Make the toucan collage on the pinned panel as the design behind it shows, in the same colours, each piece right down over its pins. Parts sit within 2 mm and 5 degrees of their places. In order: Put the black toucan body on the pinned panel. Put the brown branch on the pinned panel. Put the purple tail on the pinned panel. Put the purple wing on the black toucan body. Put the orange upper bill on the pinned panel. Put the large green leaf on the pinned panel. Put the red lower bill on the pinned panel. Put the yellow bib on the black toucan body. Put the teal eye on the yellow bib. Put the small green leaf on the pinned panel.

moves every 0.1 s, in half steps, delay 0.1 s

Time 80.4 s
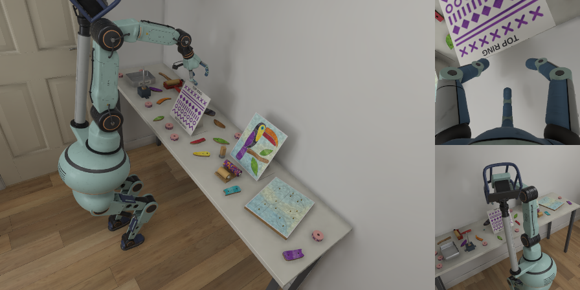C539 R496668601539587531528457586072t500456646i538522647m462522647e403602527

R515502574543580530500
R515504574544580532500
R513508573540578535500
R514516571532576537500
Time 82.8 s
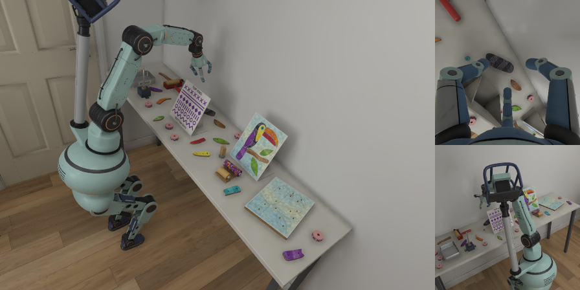C539 R501684635528591530589487457072t500456646i538522647m462522647e427613552

R506594506463502536500
R504594505460502541500
R503600502464502534500
R502598501480502518500
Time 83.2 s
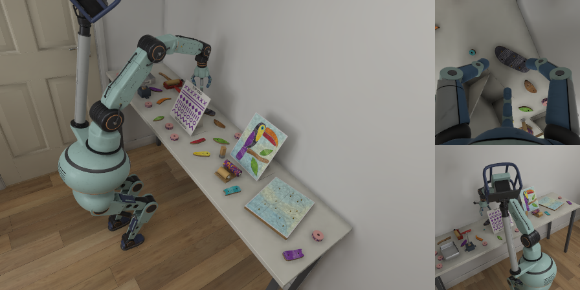C539 R501705635505600506590498457072t500456646i538522647m462522647e439625565

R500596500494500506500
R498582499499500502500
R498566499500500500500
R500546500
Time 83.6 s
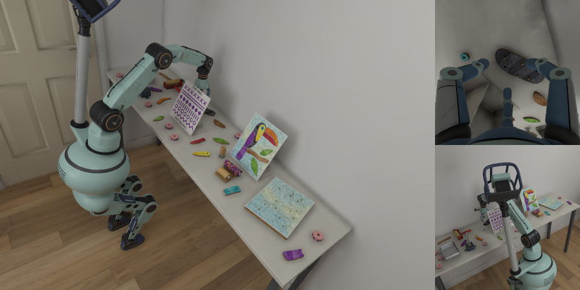C539 R501723635500600500590500457072t500456646i538522647m462522647e446636573

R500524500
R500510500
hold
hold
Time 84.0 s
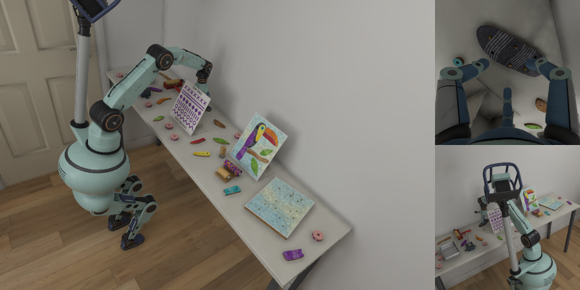C539 R501730635500600500590500457072t500456646i538522647m462522647e447638574

hold
R495500509502500497500
R488500516506500494500
R481500528510498492500
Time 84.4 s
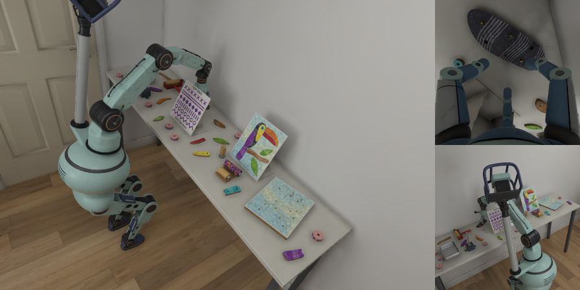C539 R501730637502600501590499457072t500456646i538522647m462522647e447638574

R476500537510498492500
R477500540500498500500
R480500537490498508500
R487502527490498508500
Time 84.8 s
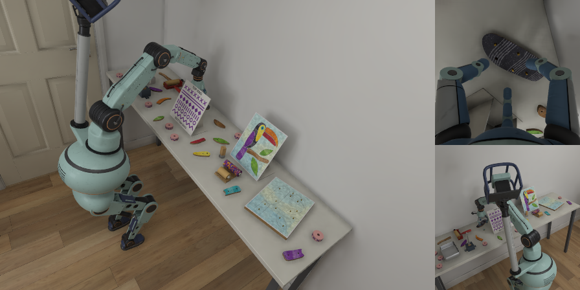C539 R496730644503600504591498458072t500456646i538522647m462522647e444637576

R491502516495500504500
R496500507
R499500502499500502500
hold
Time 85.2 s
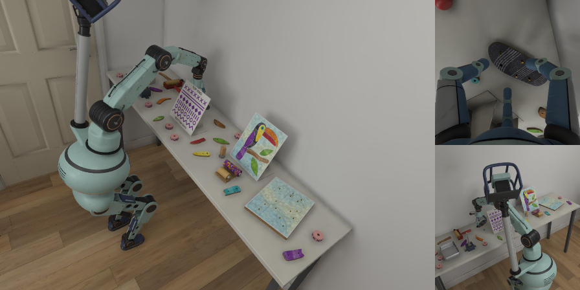C539 R494730647500600500591500458072t500456646i538522647m462522647e445642580

hold
R495500509506502497500
R490500517509502493500
R488500521501502498500
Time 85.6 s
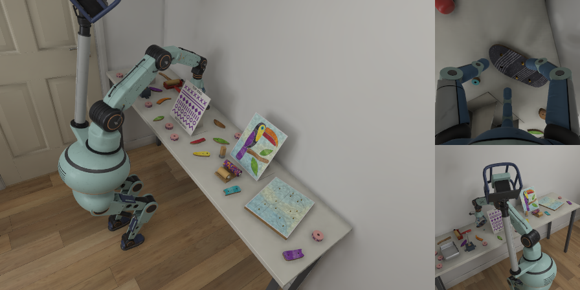C539 R493730649501600502591500458072t500456646i538522647m462522647e444642580

R492500518495502504500
R497502510495502504500
hold
R500500500
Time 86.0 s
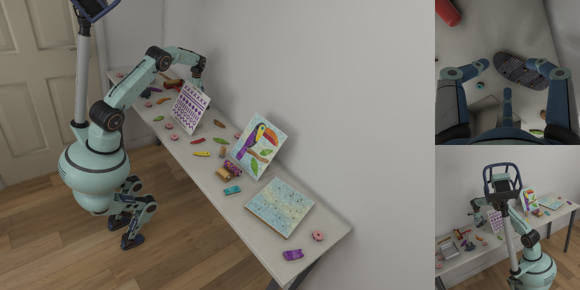C539 R492730652500600500590500457072t500456646i538522647m462522647e444644582

hold
hold
R500504500
R500508500
R499512502
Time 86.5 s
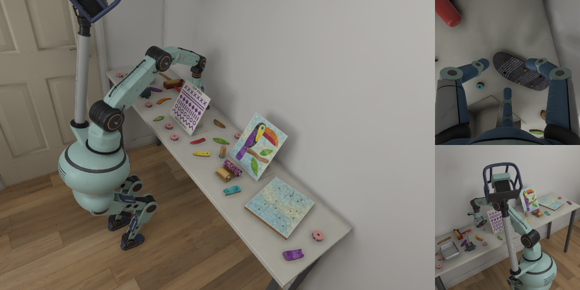C539 R492731652500600500590500457072t500456646i538522647m462522647e444644583

R499512502
R497510501500498500500
R498510499
R500508500
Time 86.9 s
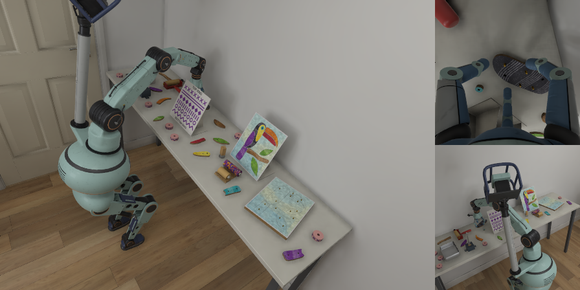C539 R491733652500600500590500457072t500456646i538522647m462522647e444645583

R502506501
R500506500
R500506500
R500506500
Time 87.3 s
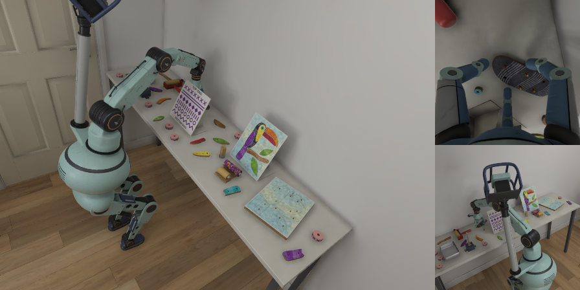C539 R491735652500600500590500457072t500456646i538522647m462522647e444646583

R500506500
R500506500
R500506500
R500506500
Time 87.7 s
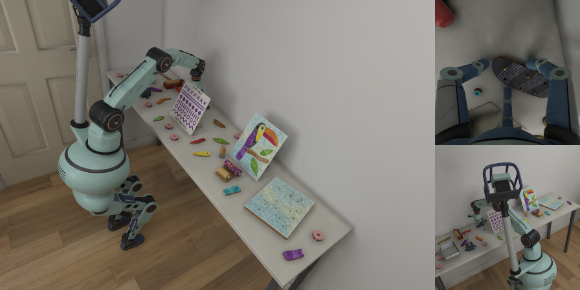C539 R491736652500600500590500457072t500456646i538522647m462522647e445646584

R500506500
R500506500
R500506500
R500500500
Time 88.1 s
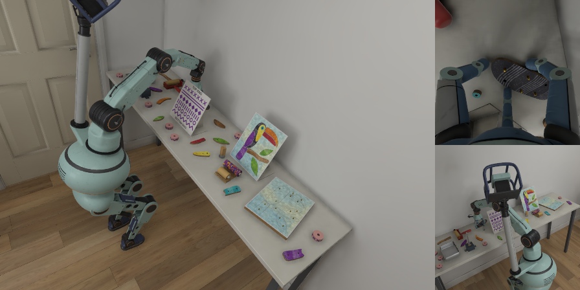C539 R491737652500600500590500457072t500456646i538522647m462522647e445646584

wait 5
R499506497t500502498i498499497m502499497
R499512497t500505494i496497494m504498494
R500512500t500505494i495497494m504498494
Rt500505494i495497494m504498494
